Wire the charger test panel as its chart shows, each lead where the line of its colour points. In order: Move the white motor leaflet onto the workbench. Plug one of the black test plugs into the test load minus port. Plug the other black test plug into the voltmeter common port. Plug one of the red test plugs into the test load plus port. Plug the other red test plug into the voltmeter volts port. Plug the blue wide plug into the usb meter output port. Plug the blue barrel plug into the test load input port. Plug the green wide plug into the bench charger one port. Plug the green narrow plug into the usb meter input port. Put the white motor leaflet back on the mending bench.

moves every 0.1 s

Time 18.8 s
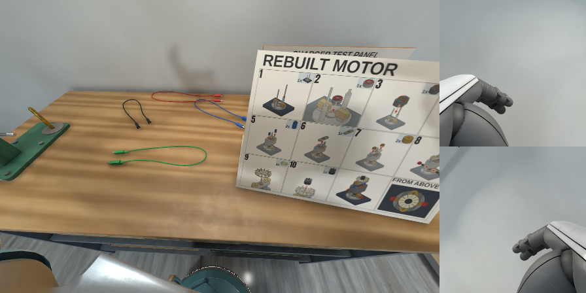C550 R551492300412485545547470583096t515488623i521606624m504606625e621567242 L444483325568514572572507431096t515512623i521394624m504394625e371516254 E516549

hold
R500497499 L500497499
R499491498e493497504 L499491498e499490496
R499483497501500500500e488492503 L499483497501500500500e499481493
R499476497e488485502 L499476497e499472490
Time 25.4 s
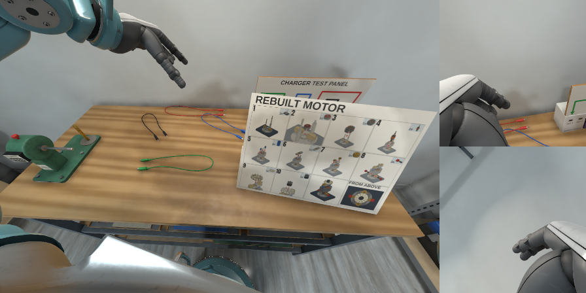C550 R555494313412485545547470583096t515488623i521606624m504606625e611575254 L479538340563578505512496401072t515512623i516394624m506457575e385528295 E516549

L499529475473493506500e506491506
L497523477478494506500e506492505
L496518479482495506500e504493503
L495515481484495506500e505494504
L496511486488496505500e505495503
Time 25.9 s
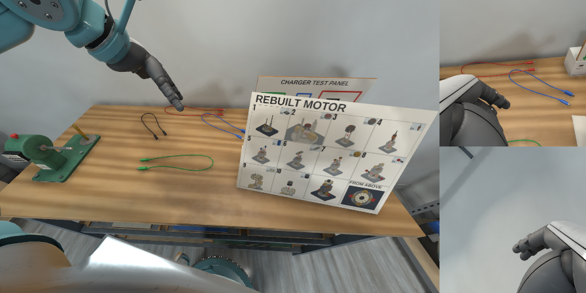C550 R555493312412485545547470583096t515488623i521606624m504606625e611575255 L477549327556581482525463410072t515512623i516394624m506457575e388524297 E516549

L497507490492497504500e503496502
L498504493495499503500e502496501
L499501497497500501500
hold
hold
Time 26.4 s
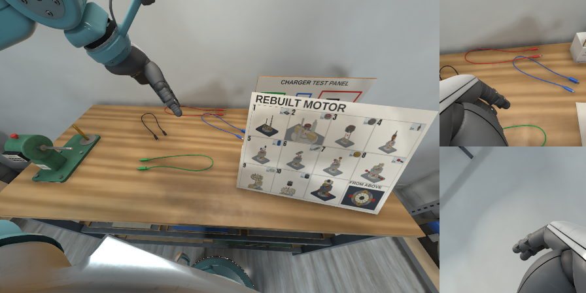C550 R555493312412485545547470583096t515488623i521606624m504606625e611575255 L476550324554581477527458414072t515512623i516394624m506457575e389522297 E516549

hold
hold
R502501500499498496500t500506501i500494501m500494500 Lt500494501i500505501
R504503500498496492500t500511501i500489501m500488500 Lt500489501i500511501
R506505501496495488500t500512501i500488501m500488500 Lt500488501i500512501
R507506501495494486500t500512500i500488500m500488500 Lt500489499i500513495
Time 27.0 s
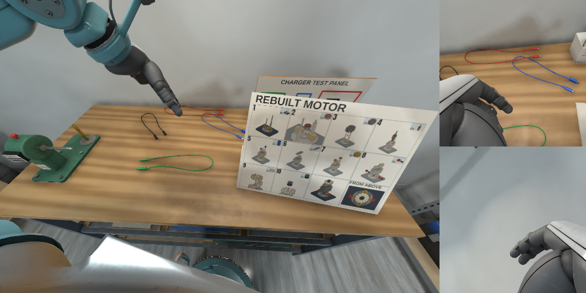C550 R556495312409496541540468586082t515498624i521595626m504596625e616571251 L476550325554581477527458413056t515502624i516405625m506457575e389522297 E516549

R507506501494493485500t500512500i500489500m500488500 Lt500489493i500513487
R507506501493493484500t500512500i500489500m500488500 Lt500487485i500513483
R507507502493494484500t500512500i500489500m500488500 Lt501490484i501510488
R507507503493494484500t500511500i500489500m500488500 Lt501491489i501510495
R506508503492494484500t500510500i500488500m500488500 Lt501489495i501510499
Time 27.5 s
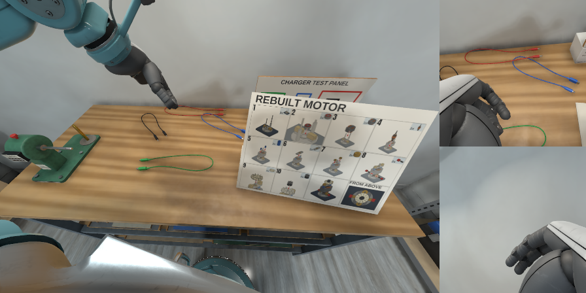C550 R560500313408527528520470593046t515516624i521577626m504577625e623559249 L476550325554581477527458413028t516484608i516426608m506457575e389522297 E516549

R506508504492495484500t500509500i500489500m500489500 Lt501490498i501505500
R506509504492496484500t500509500i500494500m500495500 Lt501491499i501505500
R506509505491496484500t500503500i500496500m500496500 Lt500497498i501506497m500500498
R506510506491497484500t500504500 Lt499505500i500502500m500500499
R505510507491498484500t500506498i500494498m500496499 Lt500501500i500500501
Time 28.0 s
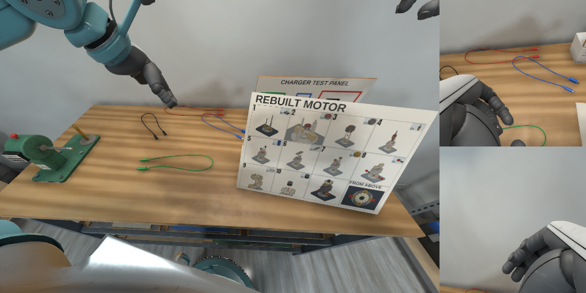C550 R563506315418556514505482598026t515526625i521566626m504566625e623547253 L476550325554581477527458413014t517475606i518435606m506457573e389522297 E516549

R505511508491498484500t500502500i500500499m500499500 Lt500498501
R505511509491498484500i500501500
R505512510491499484500m500501500 Lt500496499i500506498
R505513511491500484500 Lt501487495i502514493m500500498
R505514512491500484500 Lt501499500i500499500m500500501
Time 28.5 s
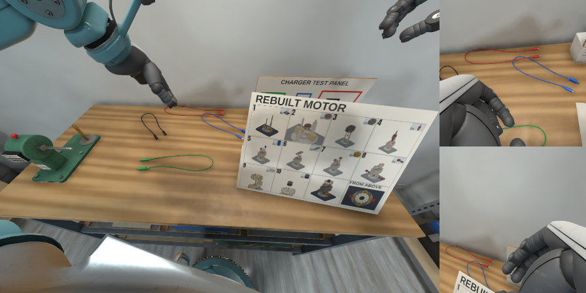C550 R567513319438578501499498600023t515528625i521566625m504565625e619536259 L476550325554581477527458413006t517469605i518440606m506457573e389522297 E516549

R505515513490500484500
R505516515490501484500 Lt500506502
R505517516491502485500e489481510
R505518517491503485500e490480507
R506518517491503484500e489478506
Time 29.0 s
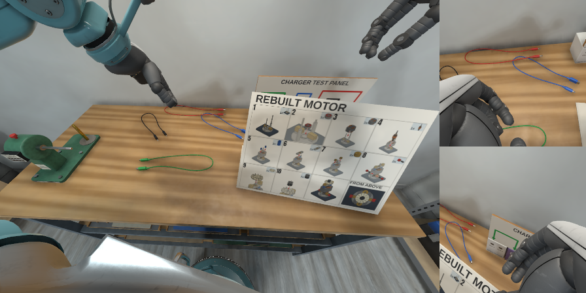C550 R570521326460591488502515599023t515528625i521566625m504566625e613526265 L476550324554581477527458413011t518471606i518435608m506457574e389522297 E516549

R505518517491503484500e486479508
R505518518492504484500e484481510
R504518517492504485500e483484510
R505517516493504486500e482489512 L500500500
R504512512495503489500e484491509
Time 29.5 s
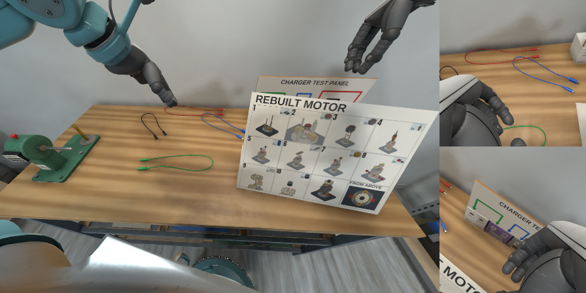C550 R574532335488595473516529594023t515528625i521566625m504566625e604517270 L476550325554581477527458413011t518472606i518434608m506457575e389522297 E516549

R502510508497503493500e490497507
R501505504498501496500
hold
R500500500500500500500
hold
E498500
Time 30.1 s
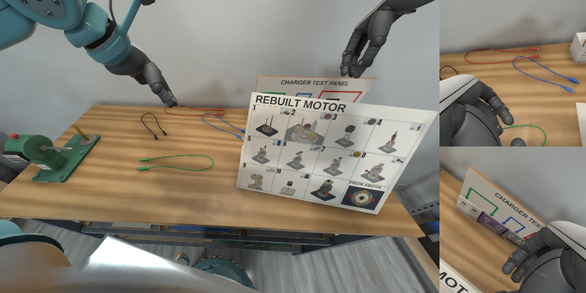C550 R575535337494595469520531593023t515528625i521566625m504566625e601516272 L476550325554581477527458413011t518472606i518434608m506457575e389522297 E516549

E482498
E452495
E419491
E395488
E388487
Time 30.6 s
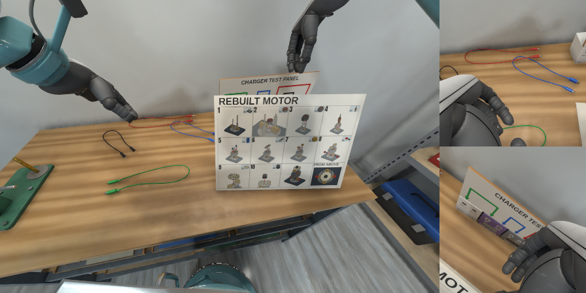C548 R542535354503595469493531595023t515528625i521566625m504566625e585517299 L451551313558581494551458425011t518472606i518434608m506457575e375523262 E500547

E399489
E428492
hold
hold
hold
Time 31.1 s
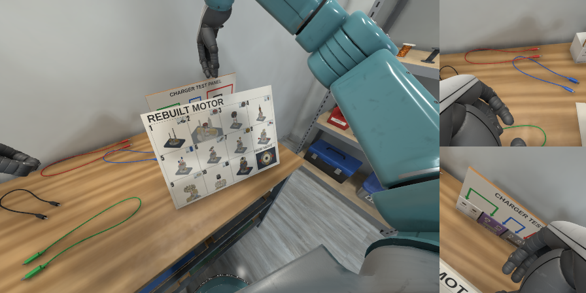C545 R495536360514595472459531586023t515528625i521566625m504566625e555518324 L424552288556581515575458449011t518472606i518434608m506457575e373524213 E478545

hold
hold
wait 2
R499508498496500499500e499500499
R499517496491500497500e496500500 Le500500500
R499526493488499495500e493503502
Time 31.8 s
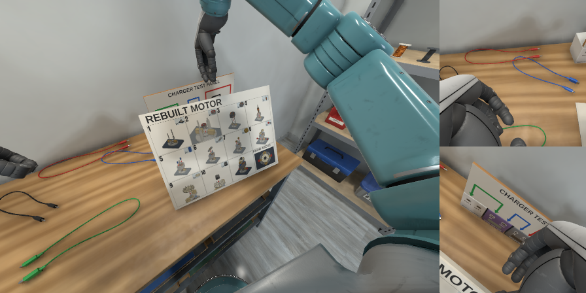C545 R494540359516593466459537583023t515528625i521566625m504566625e554518325 L424552288556581515575458449011t518472606i518434608m506457575e373524212 E478545

R500531490488499494500e496506502
R503532488492499495500e506512503
R506531486496500498500e517515504
R508531484
R508530485
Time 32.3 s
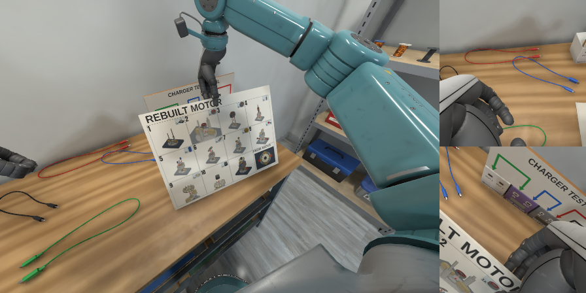C545 R496554352522587455461550577023t515528625i521566625m504566625e559524326 L424551288556581515575458449011t518472606i518434608m506457575e373524212 E478545

R506526487
R504520489
R503511494
hold
R500500500
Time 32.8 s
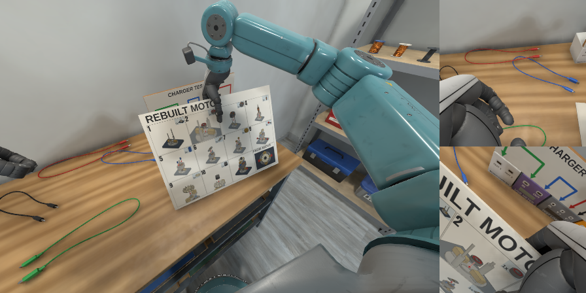C545 R498564347522587455461550577023t515528625i521566625m504566625e564529327 L424551288556581515575458449011t518472606i518434608m506457575e373524212 E478545

hold
Rt500504500i500498500m500498500
Rt500506500i500495500m500496500
Rt500506500m500496500
Rt500505500i500495500m500495500
Rt500505500i500495500m500495500
Rt500505500i500495500m500495500
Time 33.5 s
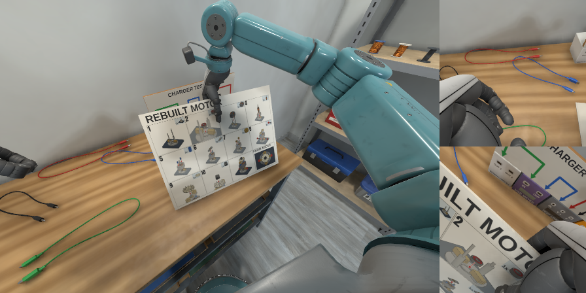C545 R498564347522587455461550577009t515535625i521559625m504559625e564529327 L424551288556581515575458449011t518472606i518434608m506457574e373524212 E478545

Rt500505500i500495500m500495500
Rt500505500i500499500m500501500
Rt500501499i500498499m500500499
Rt501514494i499490496m500495498
Rt504532483i498477489m501488495
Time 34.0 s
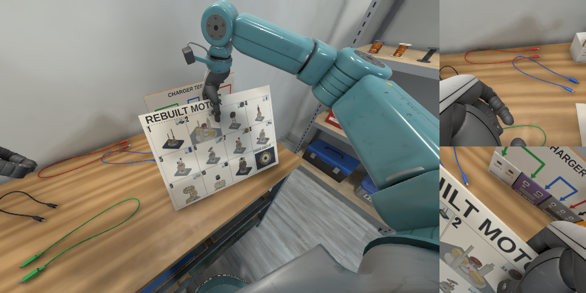C545 R498564347522587455461550577000t515542623i521555625m504556625e564529327 L424551288556581515575458449011t518472606i518434608m506457575e373524212 E478545

Rt507544469i498467480m501483491
Rt508544468
R500497500i497468480m501483491
R500487500t508543469
R501474500
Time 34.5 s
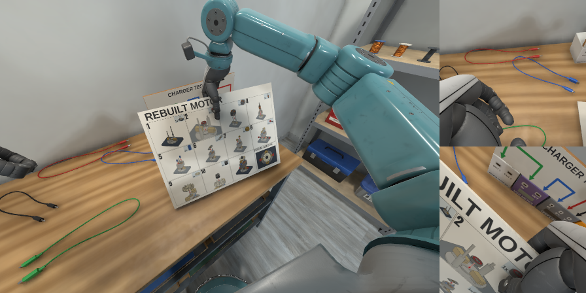C545 R498561347522587455461550577000t515543623i521554625m503555625e564528327 L424551288556581515575458449011t518472606i518434608m506457575e373524212 E478545

R506464501500501500500e500476495
R514460502500502500500e507470493
R529467504500503500500e520473490
R541479505499505499500e531485490
R548488506499506499500e535495491
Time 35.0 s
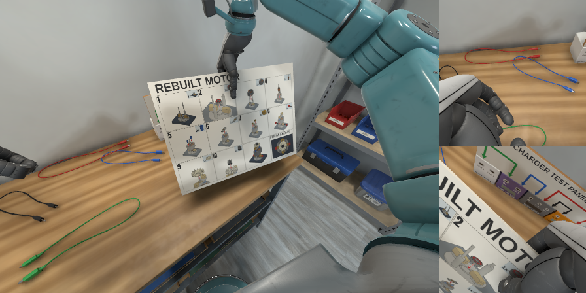C545 R512546349519587454466550580000t515543623i521554625m503555625e571517323 L424552288556581515575458449011t518472606i518434608m506457575e373524212 E478545

R549491506500506500500e539494487
R548493506500506500500e537496486
R545492506499505500500e530500488
R536494505499504499500m502483490
R526496504500503499500
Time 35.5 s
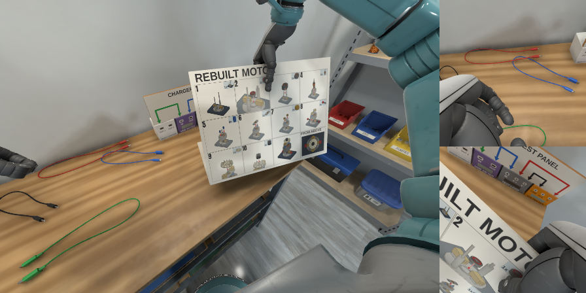C545 R535543351514587452473550582000t515543623i521554625m504555625e589516317 L424552288556581515575458449011t518472606i518434608m506457575e373524212 E478545

R513498502500502499500
R504499500
hold
hold
E505499
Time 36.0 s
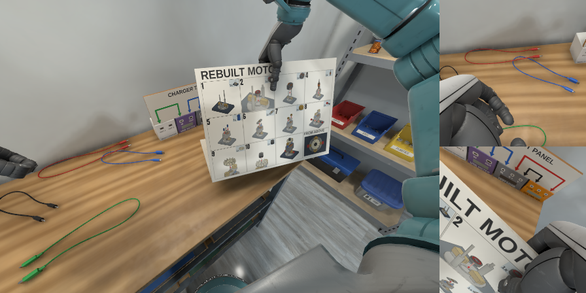C545 R537542352514587452474550583000t516543623i521554625m505555625e591517316 L424552288556581515575458449011t518472606i518434608m506457575e373524212 E478545

E522497
E549493
E579488
E607483
E630480
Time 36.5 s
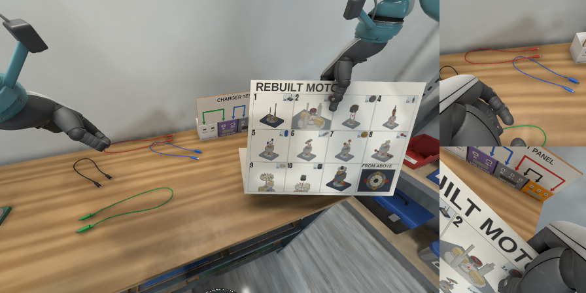C542 R578543330496587450506550586000t516543623i521554625m505555625e615518278 L450553311558581494552458425011t518472606i518434608m506457575e375525259 E499542

Rt507542470m500482489 E648477
E659476
E662475
E657476
E645478
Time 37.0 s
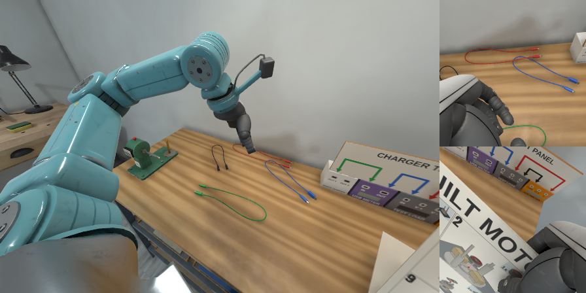C534 R627546237460587471569550552000t516543623i521554625m505555625e612520174 L529555321533581452477458412011t518472606i518434608m506457575e440527344 E548534

R500499500 E627480
E602484
E572489
E541494
hold
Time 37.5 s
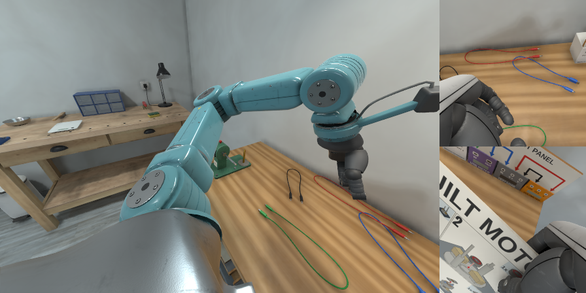C531 R617547181451587491585550517000t516543623i521554625m505555625e576522131 L566557300509581443441458431011t518472606i518434608m506457575e497529359 E574530

hold
hold
hold
hold
hold
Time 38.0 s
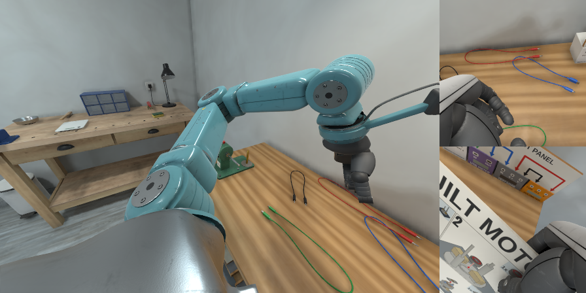C530 R616547178451587492585550515000t516543623i521554625m505555625e574522129 L568557298508581442440458432011t518472606i518434608m506457575e500529359 E576530

hold
B498502501
Rt507542471m500482488 B496506502
B493511503
B490515505
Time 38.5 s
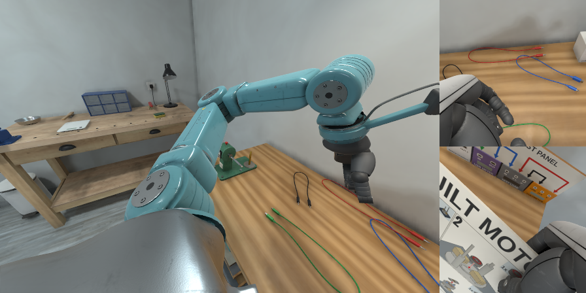C530 R616548178451587492585550515000t516543623i521554625m504554624e574522129 L568557298508581442440458432011t518472606i518434608m506457575e500529359 E576530

B487518507
B484521508
B482525509
B479529510
B477533511
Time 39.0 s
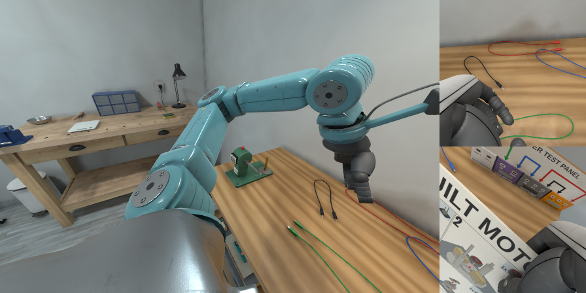C530 R616548178451587492585550515000t516543623i521554625m504554624e574522130 L568557298508581442440458432011t518472606i518434608m506457575e499529359 E576530

B475536512
B472539513
B470542515
B468544516
B466547517
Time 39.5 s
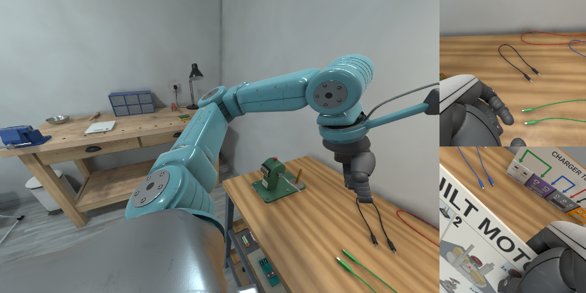C530 R616548178451587492585550515000t516543623i521554625m504554624e576522127 L568557298508581442440458432011t518472606i518434608m506457575e503529357 E576530

B464549517
B463551518
B462553519
B461555519
B459557519
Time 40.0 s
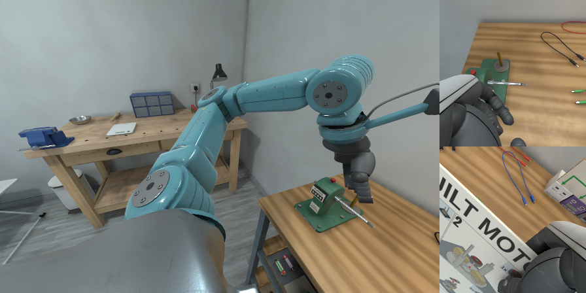C530 R616548178451587492585550515000t516543623i521554625m504554624e576522126 L568557298508581442440458432011t518472606i518434608m506457575e503529356 E576530

B458558520
B458558521
B457558521
B457559521
B457559521
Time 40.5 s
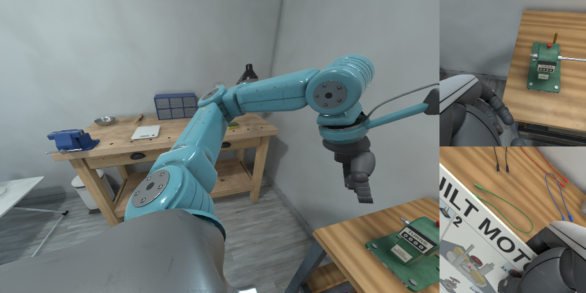C530 R616548178451587492585550515000t516543623i521554625m504554624e576522126 L568557298508581442440458432011t518472606i518434608m506457575e504529356 E576530

B457559520
B458559520
B458558520
B459556520
B460555520
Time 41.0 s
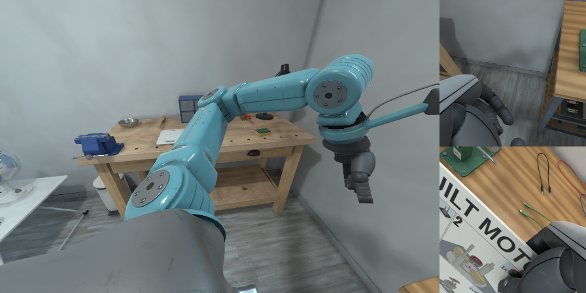C530 R616547178451587492585550515000t516543623i521554625m504554624e574522129 L568557298508581442440458432011t518472606i518434608m506457575e500529359 E576530

B461554519
B462553518
B463551518
Rt506542472m501482488 B465548517
B467545516
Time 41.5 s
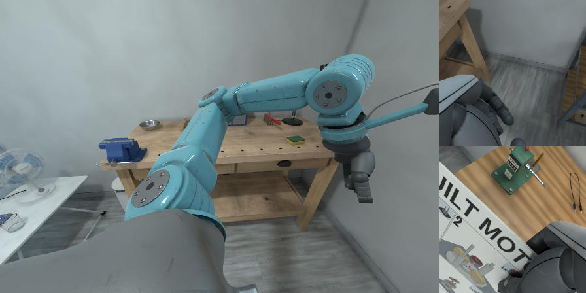C530 R616547178451587492585550514000t516543623i521554625m505554624e576522127 L568557298508581442440458432011t518472606i518434608m506457575e503529357 E576530

B469543515
B471540514
B473537513
B476534512
B478531511
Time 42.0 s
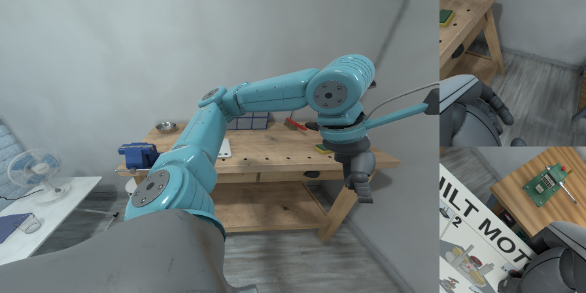C530 R616547178451587492585550515000t516543623i521554625m505554624e575522128 L568557298508581442440458432011t518472606i518434608m506457575e502529358 E576530

B481528510
B483524508
B486520507
B489516506
B491512504
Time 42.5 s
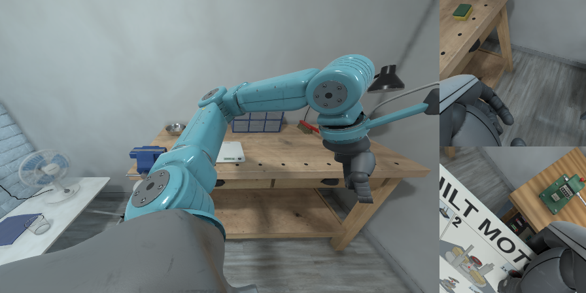C530 R616547178451587492585550515000t516543623i521554625m505554624e575522129 L568557298508581442440458432011t518472606i518434608m506457575e501529358 E576530

B494508503
B497504502
B500501502
B504500506
B508501514
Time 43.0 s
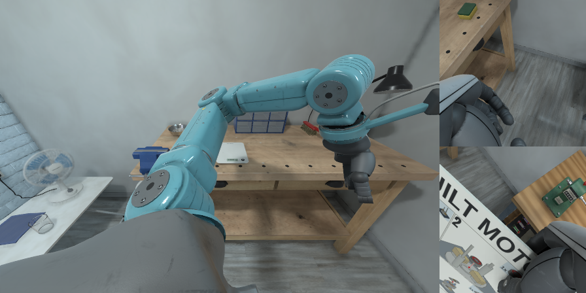C530 R616548178451587492585550515000t516543623i521554625m505554624e573522129 L568557298508581442440458432011t518472606i518434608m506457575e500529359 E576530

B512502522
B515502529
B519502536
B523503542
B526504548
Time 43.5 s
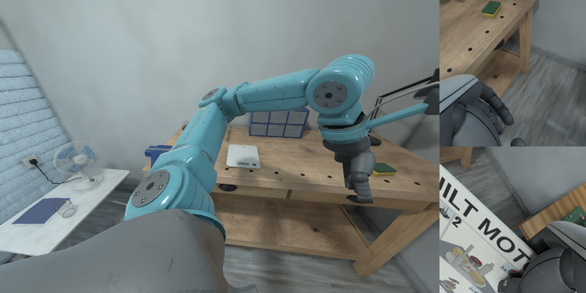C530 R616547178451587492585550515000t516543623i521554625m505554624e574522130 L568557298508581443440458432011t518472606i518434608m506457575e500529360 E576530

B529504554
B532505560
B535505565
B537506569
B539506572
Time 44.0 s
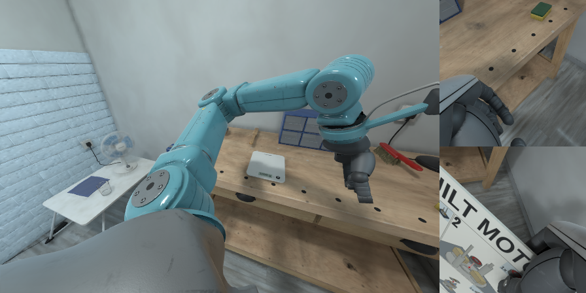C530 R616548178451587492585550515000t516543623i521554625m505554624e574522130 L568557298508581442440458432011t518472606i518434608m506457575e499529359 E576530

B540506575
B541507578
B543507580
B544507582
B544507582
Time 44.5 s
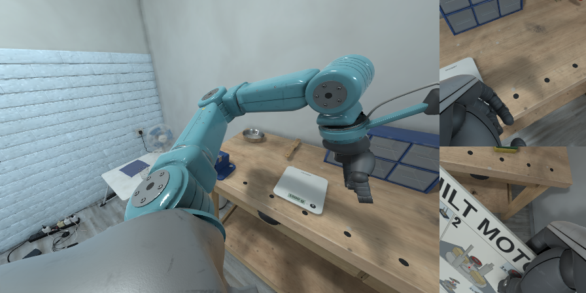C530 R616548178450587492585550515000t516543623i521554625m505554624e568522126 L568557298508581442440458432011t518472606i518434608m506457575e501529358 E576530

B543507581
B543507580
B542507579
B541507577
B539507574
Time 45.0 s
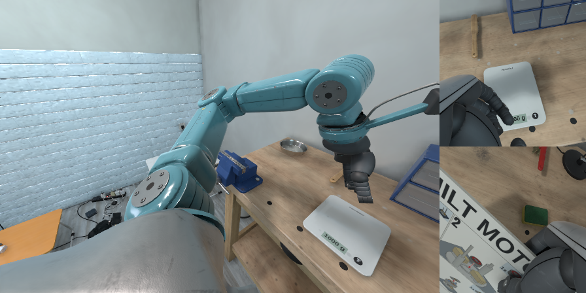C530 R616548178450587492585550515000t516543623i521554625m505554624e569522126 L568557298508581442440458432011t518472606i518434608m506457575e501529358 E576530

B538506571
B536505566
B533505562
B530504557
B527504551
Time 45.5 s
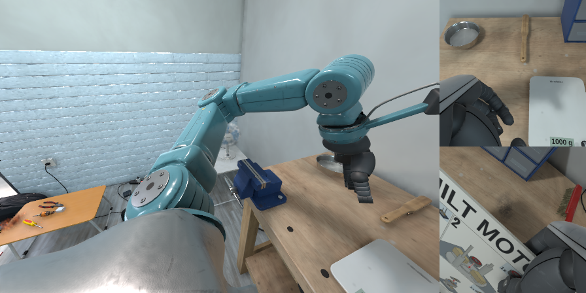C530 R616548178451587492585550515000t516543623i521554625m505554624e574522129 L568557298508581442440458432011t518472606i518434608m506457575e499529359 E576530

B524503545
B520502538
B517502531
B513502525
B510501518
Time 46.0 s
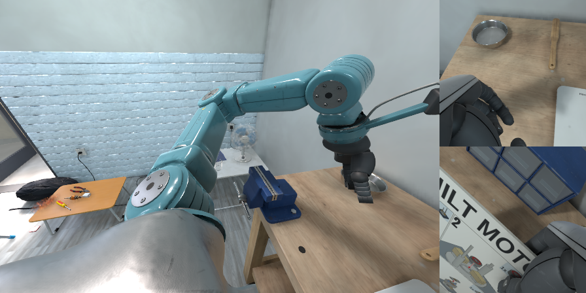C530 R616548178451587492585550515000t516543623i521554625m505554624e573522129 L568557298508581442440458432011t518472606i518434608m506457575e500529359 E576530

B506500510
hold
hold
hold
hold
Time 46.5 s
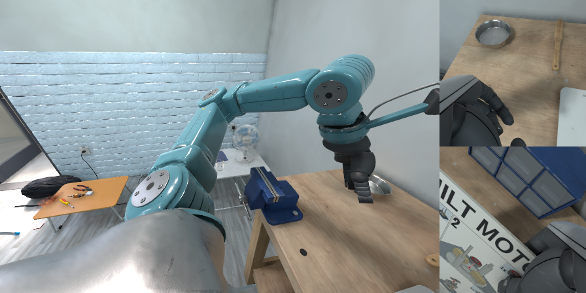C530 R616547178451587492585550515000t516543623i521554625m505554624e574522129 L568557298508581442440458432011t518472606i518434608m506457575e500529359 E576530

hold
hold
hold
E497500
E481503
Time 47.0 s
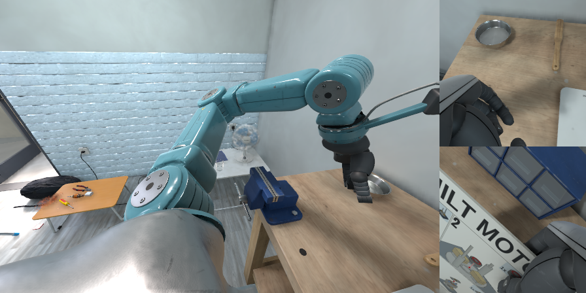C530 R617547179451587492585550515000t516543623i521554625m505554624e575522130 L567557299508581442440458432011t518472606i518434608m506457575e498529359 E575530

E454508
Rt507542472m500481487 E422514
E391519
E368523
E354525
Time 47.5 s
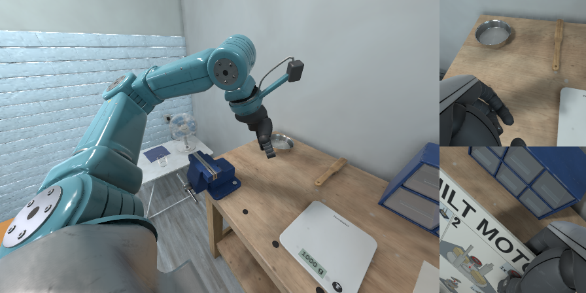C535 R626546243461587469567550555000t516543623i521554625m505554624e614520179 L525555323536581454481458411011t518472606i518434608m506457575e435527342 E546535

E350526
E356524
E372522
E397517
E430512
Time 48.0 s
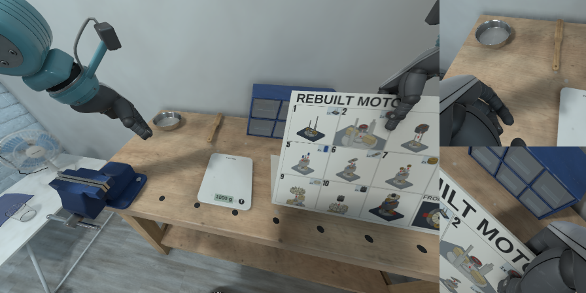C542 R587543322491587451515550585000t516543623i521554625m505554624e619518266 L458553316557581488544458421011t518472606i518434608m506457575e378525272 E505542

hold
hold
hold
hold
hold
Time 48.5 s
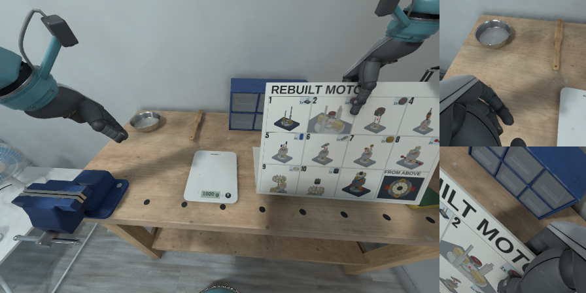C543 R579543329495587450507550586000t516543623i521554625m505554624e616517276 L451552312558581493551458425011t518472606i518434608m506457575e375524261 E500543

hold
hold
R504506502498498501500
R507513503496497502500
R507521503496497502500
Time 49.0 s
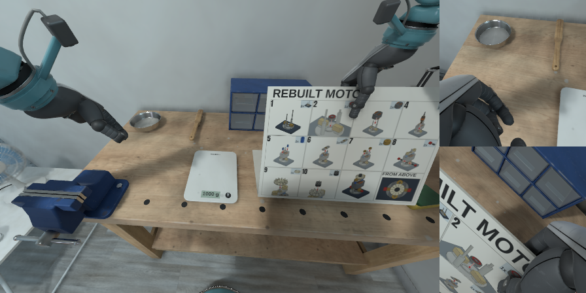C543 R581547330495585447504553585000t516543623i521554625m505554624e616519277 L451552312558581493551458425011t518472606i518434608m506457575e375524261 E500543

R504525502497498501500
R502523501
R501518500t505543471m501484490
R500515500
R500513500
